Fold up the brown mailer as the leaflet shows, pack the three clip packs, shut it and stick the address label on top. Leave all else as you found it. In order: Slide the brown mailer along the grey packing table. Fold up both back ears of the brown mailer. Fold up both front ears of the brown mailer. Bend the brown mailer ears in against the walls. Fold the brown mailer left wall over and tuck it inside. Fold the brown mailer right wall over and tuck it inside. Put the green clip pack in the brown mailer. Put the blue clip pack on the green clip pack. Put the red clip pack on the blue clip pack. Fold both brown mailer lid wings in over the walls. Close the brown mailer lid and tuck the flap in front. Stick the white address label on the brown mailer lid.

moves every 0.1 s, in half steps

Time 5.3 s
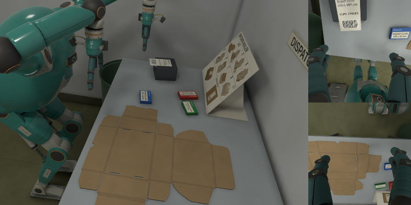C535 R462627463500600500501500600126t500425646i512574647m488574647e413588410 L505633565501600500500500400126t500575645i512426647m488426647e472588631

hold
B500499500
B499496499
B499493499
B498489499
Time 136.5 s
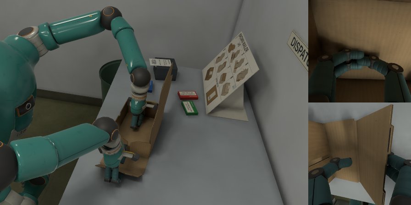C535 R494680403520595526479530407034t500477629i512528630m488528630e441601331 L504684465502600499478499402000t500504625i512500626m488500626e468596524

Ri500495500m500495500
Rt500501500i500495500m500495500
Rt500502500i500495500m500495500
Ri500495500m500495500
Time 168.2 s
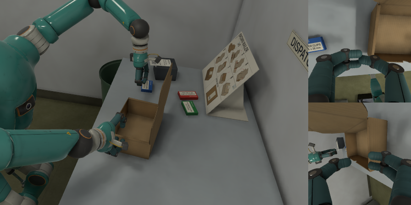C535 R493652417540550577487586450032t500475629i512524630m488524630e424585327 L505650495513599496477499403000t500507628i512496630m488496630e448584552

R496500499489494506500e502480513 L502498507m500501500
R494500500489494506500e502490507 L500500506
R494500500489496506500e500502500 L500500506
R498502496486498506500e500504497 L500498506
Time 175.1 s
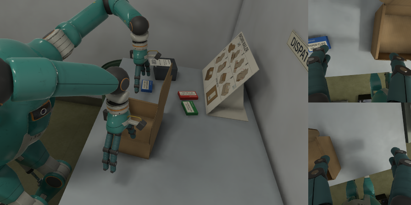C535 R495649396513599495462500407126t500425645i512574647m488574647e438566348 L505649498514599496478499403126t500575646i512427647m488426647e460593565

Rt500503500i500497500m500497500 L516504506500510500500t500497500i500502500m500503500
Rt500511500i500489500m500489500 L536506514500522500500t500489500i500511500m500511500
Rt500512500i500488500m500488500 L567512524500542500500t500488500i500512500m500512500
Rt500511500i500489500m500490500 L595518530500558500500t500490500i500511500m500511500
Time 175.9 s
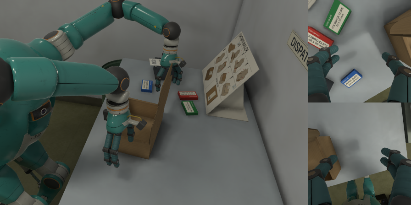C535 R495649396513599495462500407093t500443646i512552647m488553647e438566348 L537656507508599488422499438092t500557646i512448647m488448647e472595556

Rt500507500i500489500m500490500 L620528488500562497500t500493500i500504500m500504500
Rt500508500i500489500m500489500 L608526483500556497500t500492500i500503500m500503500
Rt500508500i500489500m500489500 L581522483500542497500t500498500i500505500m500506500
Rt500508500i500490500m500489500 L553514487500528497500t500501500i500501500m500502500
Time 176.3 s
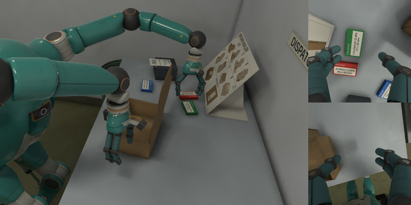C535 R495649396513599495462500407072t500451646i512540647m488541647e438566348 L560661504503599486404499473080t500550646i512453647m488453647e488601539

Rt500508500i500495500m500495500 L528506493501514499500t500500499
Rt500508500i500496500m500495500 Lt500490499i500508499m500507499
Rt500509500 Lt500498500i500500499m500499500
Rt500503499i500495499m500495499 Lt500499500i500499500
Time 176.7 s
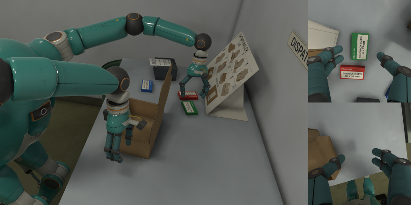C535 R495649396513599495462500407056t500461646i512534647m488534647e438566348 L563662503502599486402500480071t500545646i512457646m488457646e491603534

Rt500502499i500499499m500499499
Rt500504499i500497499m500497499 Lt500498500i500504500m500504500
Rt500502500i500501500m500501500 L501514499t500496500i500505500m500505500
Rt500504500i500498500m500498500 L501532499t500496500
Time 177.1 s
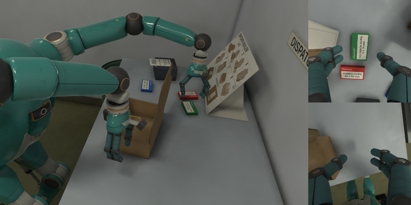C535 R495649396513599495462500407050t500465645i512531646m488532646e438566348 L563663503503599486402500479072t500546646i512457647m488457647e491603535

Rt500501500i500502500m500501500 L501548499499502499500t500497500i500505500m500505500
L501554499t500496500i500505500m500505500e503516503
L500550500t500496500i500505500m500505500
L500542500t500495500i500505500m500505500
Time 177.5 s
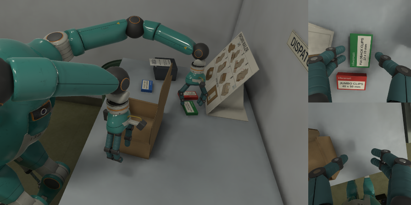C535 R495649396513599495462500407050t500466645i512533646m488532646e438567348 L564674503503599486402500480063t500542646i512462647m488462647e492606535

L500534500t500495500i500505500m500505500
L500524500t500495500i500505500m500505500
L500512500t500495500i500505500m500505500
Lt500495500i500505500m500505500
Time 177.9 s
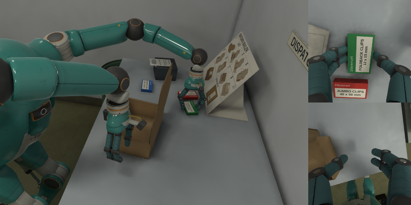C535 R495649396513599495462500407050t500466645i512533646m488533646e438566348 L564678503503599486402501480053t500536646i512467647m488466647e492609535

Lt500500499i500501500m500505500
Lt500499500m500501500
Lt500495499i500503499m500502499
Lt500491499i500506499m500505499
Lt500489498i500508499m500507499
Lt500491498
L499500501t500491498m500508499
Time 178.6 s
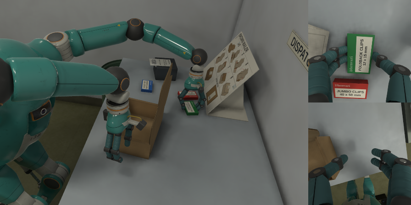C535 R495649396513599495462500407050t500466645i512533646m488533646e438566348 L564679503504599486402501480049t500534645i512468647m488467646e492609535

L499494501
L500478500i500508498
L500458500
L500446500
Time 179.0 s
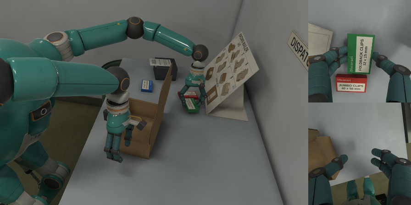C535 R495649396513599495462500407050t500466645i512533646m488533646e438566348 L564674503503599486402500480049t500534645i512468646m488468646e492607535

L500446500
L500464500
L500486500
hold
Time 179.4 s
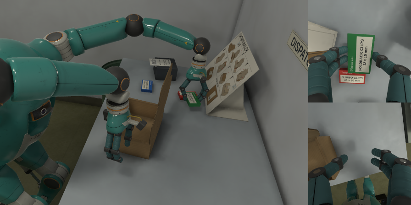C535 R495649396513599495462500407050t500466645i512533646m488533646e438566348 L564666503503599486402500480049t500534645i512468646m488468646e491604535

hold
L485496508500496500500
L465488517500490500500
L436474528500480500500e450466568
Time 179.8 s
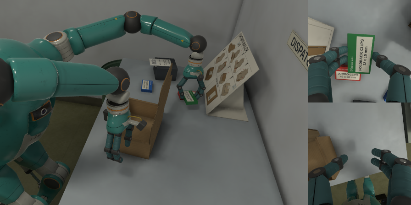C535 R495649396513599495462500407050t500466645i512533646m488533646e438566348 L559665505504599486403500475049t500534645i512468646m488468646e488603539

L411466535501474501500e431462583
L392462531501466501500
L385462519499462501500
L384462496499458501500
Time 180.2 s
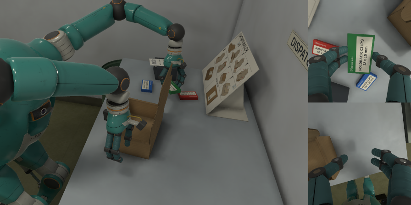C535 R495649396513599495462500407050t500466645i512533646m488533646e438566348 L536657510508599487413501451049t500534645i512468646m488468646e472597558

L389464473500454503500
L399470444500452503500
L412476421500452503500
L428484404500454503500e523472469
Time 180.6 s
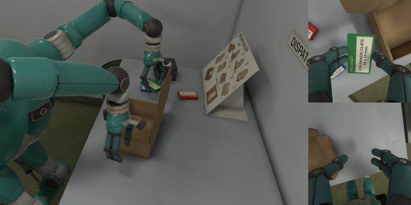C535 R495649396513599495462500407050t500466645i512533646m488533646e438566348 L515651497512599491435500424049t500534645i512468646m488468646e464596564

L443490390500456503500e542458446
L459496383500458503500e555454423
L470502379499460501500e560456406
L478506379500462500500e560460394
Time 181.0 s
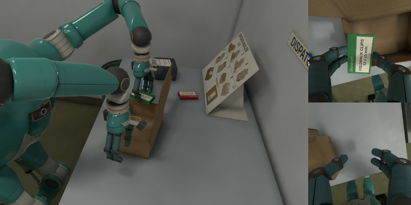C535 R495649396513599495462500407050t500466645i512533646m488533646e438567348 L507650472513599495461500408049t500534645i512468646m488468646e475586549

L483512383500464500500e552464390
L489530408499472501500
L495546438499482501500
L497562470
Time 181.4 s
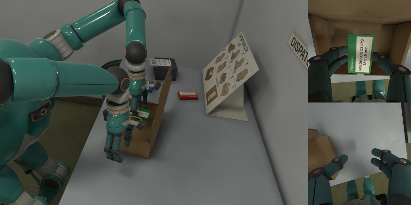C535 R495649396513599495462500407050t500466645i512533646m488533646e438567348 L505658454513599497478500403049t500534645i512468646m488468646e484582528

L500574492499498499500
L501576501
L500572503e517524488
L499556501
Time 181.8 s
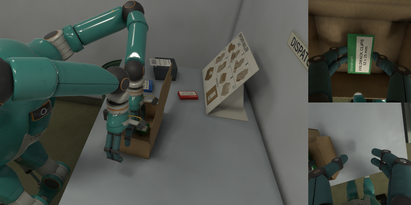C535 R495649396513599495462500407050t500466645i512533646m488533646e438566348 L505674454514599497478500402049t500534645i512468646m488468646e489588525

L500540500
L500524500
L500514500
hold
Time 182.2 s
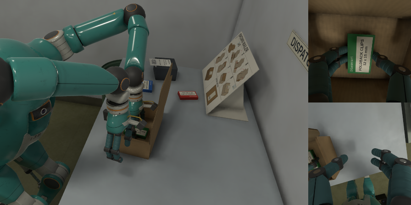C535 R495649396513599495462500407050t500466645i512533646m488533646e438566348 L505678454514599497478500403049t500534645i512468646m488468646e490590524

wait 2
L501500501t500495500i500504500m500503500
L501496501t500499500i500500501m500500501
L501486501t500501500i500498500m500498500
L500476500t500503500i500497500m500497500
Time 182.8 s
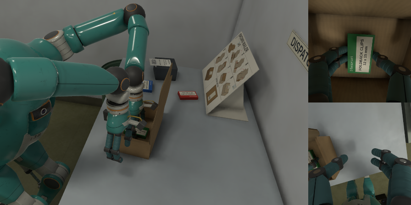C535 R495649396513599495462500407050t500466645i512533646m488533646e438566348 L505677454514599497478500403051t500535646i512467647m488467647e490590524

L500470500t500504499i500497499m500497499
L500466500t500508500i500492500m500492500
L500446500t500510500i500488500m500488500
L499428501e479468514
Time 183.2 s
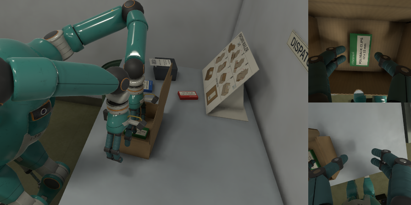C535 R495649396513599495462500407050t500466645i512533646m488533646e438566348 L505668454514599497478500403066t500543645i512460647m488460646e488587526

L501426514500506500500t500505500i500493500e474470525
L504434534500516500500e471482544
L505454568500530500500
L508474597500542500500
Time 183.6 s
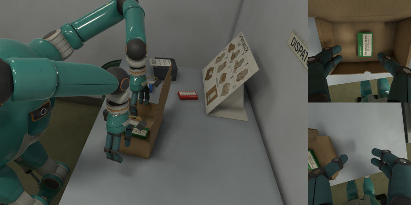C535 R495649396513599495462500407050t500466645i512533646m488533646e438566348 L506655459514599495470500405077t500548645i512454647m488454646e481583537

L512488617500550500500
L513496624501554501500
L513500627501558501500
L513504624500558500500
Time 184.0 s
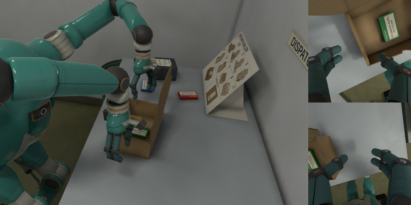C535 R495649396513599495462500407050t500466645i512533646m488533646e438566348 L508653484511599491437500422077t500548645i512453647m488454646e467593560

L513510624501558499500
L515514625501558499500
L515520625501558499500
L513524621501558499500
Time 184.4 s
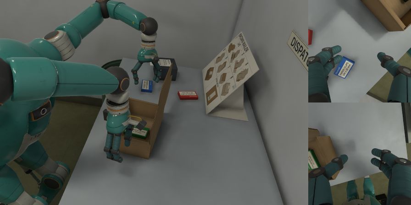C535 R495649396513599495462500407050t500466645i512533646m488533646e438566348 L511656515506599486408500460077t500548645i512453647m488454646e452602573

L513526616501556499500
L514524608500552500500e471520517
L510520583501540501500
L508512551501526499500
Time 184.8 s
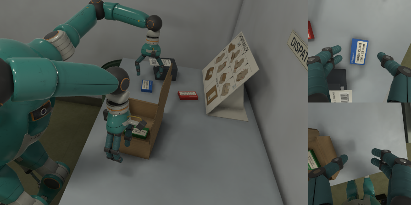C535 R495649396513599495462500407050t500466645i512533646m488533646e438567348 L513661538501599485400500496077t500548645i512453647m488454646e444606577

L502506524501512499500
hold
hold
hold
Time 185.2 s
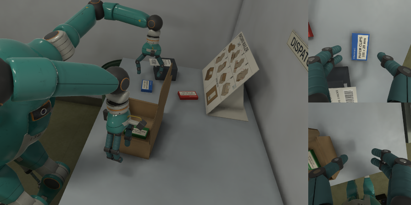C535 R495649396513599495462500407050t500466645i512533646m488533646e438567348 L513662541500599485400500501077t500548645i512453647m488454646e444606577

hold
L501516499t500495500i500504500m500505500
L501536499t500494500i500505500
L500550500t500495500m500505500
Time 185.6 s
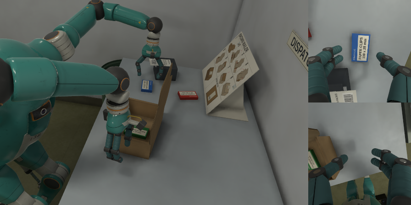C535 R495649396513599495462500407050t500466645i512533646m488533646e438567348 L513664540500599486400500501074t500546645i512455647m488455646e444606577

L500556500t500495500i500505500m500505500
L500552500t500495500i500505500m500505500
L500542500i500505500m500505500
L500532500t500495500i500505500m500505500
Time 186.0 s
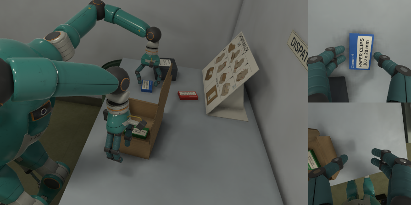C535 R495649396513599495462500407050t500466645i512533646m488533646e438567348 L513676540500599486400500501060t500539645i512461647m488462646e445606577

L500522500t500495500i500505500m500505500
L500512500t500495500i500505500m500505500
Lt500495500i500505500m500505500
Lt500499500i500505500
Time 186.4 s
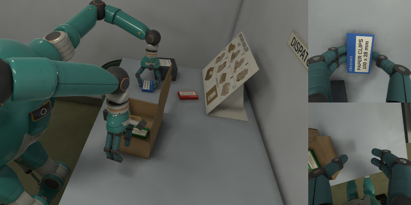C535 R495649396513599495462500407050t500466645i512533646m488533646e438566348 L514679540501599486400501501052t500535646i512466647m488466646e445606576

Lt500498500i500501500m500501501
Lt500495499i500503499m500503500
Lt500491498i500506499m500506499
Lt500490498i500507499m500507499
Li500508499m500508499
L497498500
L499492501
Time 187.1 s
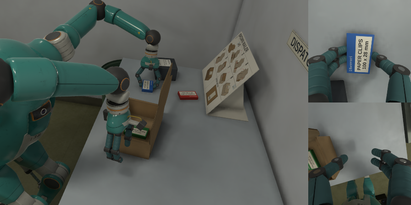C535 R495649396513599495462500407050t500466645i512533646m488533646e438567348 L513679540501599486400501501049t500533645i512467647m488466646e445606576

L500476500
L500458500
L500446500500502500500
L500446500
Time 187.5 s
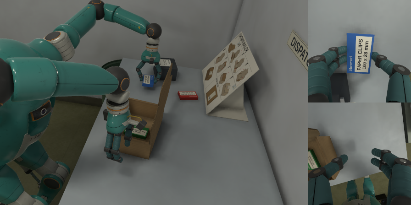C535 R495649396513599495462500407050t500466645i512533646m488533646e438567348 L513669541500599486400501502049t500533645i512467647m488467646e444606577

L500466500
hold
hold
hold
L498494485500492500500
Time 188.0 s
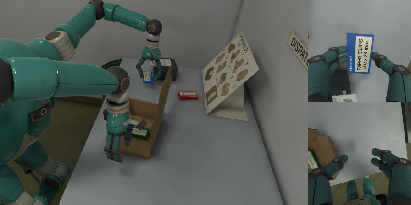C535 R495649396513599495462500407050t500466645i512533646m488533646e438567348 L513667541500599486400501502049t500533645i512467647m488467646e444606577

L497484465500482500500
L495472435500470500500
L494464410501458501500
L492458394501450501500
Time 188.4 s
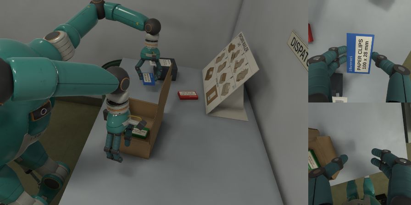C535 R495649396513599495462500407050t500466645i512533646m488533646e438567348 L512661528503599486402501480049t500533645i512467647m488467646e447604575

L492458389499448501500
L490462387499446501500e551468466
L491466386500446500500
L490470384500446500500
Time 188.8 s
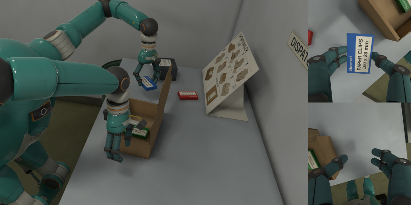C535 R495649396513599495462500407050t500466645i512533646m488533646e438566348 L511653503509599489417501444049t500533645i512467647m488467646e459597568

L487480382499446501500
L487486382499446501500
L486494383499446501500e563454411
L484500382499446499500e557450400
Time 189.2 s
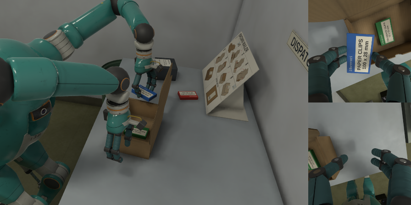C535 R495649396513599495462500407050t500466645i512533646m488533646e438566348 L508650478512599493445500417049t500533645i512467647m488467646e474588551

L483506383499448499500e551456392
L483522400500456500500
L489538427499466501500
L496554458497480500500
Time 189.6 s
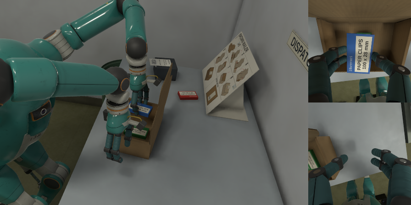C535 R495649396513599495462500407050t500466645i512533646m488533646e438566348 L505654456514599497474500403049t500533645i512467647m488467646e483582530

L498566485499492499500
L498570496500498500500e518520487
L500566500e515520487
L500552500
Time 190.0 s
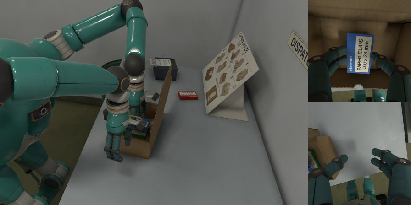C535 R495649396513599495462500407050t500466645i512533646m488533646e438567348 L505668454514599497478500402049t500533645i512467647m488467646e488586525

L499538501
L500522500
L500512500
L500504500
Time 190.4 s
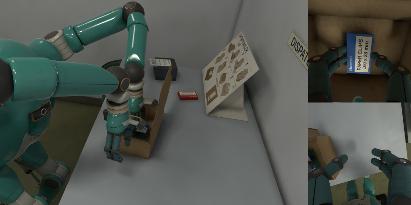C535 R495649396513599495462500407050t500466645i512533646m488533646e438567348 L505674454514599497478500403049t500533645i512467647m488467646e489589524

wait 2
L501500501t500496499i500504499m500504499
L500496500t500499500i500500501m500500501
L500486500t500501500i500498500m500498500
L500474500t500502500i500497500m500497500
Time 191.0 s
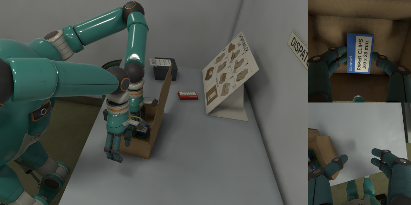C535 R495649396513599495462500407050t500466645i512533646m488533646e438567348 L505673454514599497478500402052t500534645i512465647m488465647e489588525

L500470500t500504500i500496500m500496500
L500468500t500509500i500493500m500493500
L500450500t500516500i500485500m500485500
L500432506500502500500t500522500i500479500m500478500e479472516
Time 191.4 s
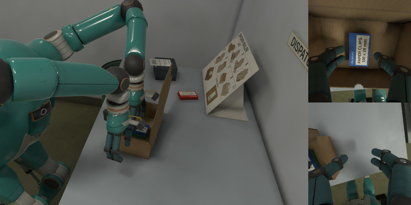C535 R495649396513599495462500407050t500466645i512533646m488533646e438567348 L505665454514599497478500402068t500543646i512458647m488458647e487585527

L501432528499510499500t500521500i500477499m500477500e470476538
L505444554499518499500t500515500i500484499
L509462585499530499500t500510499
L517474608499538499500t500506500
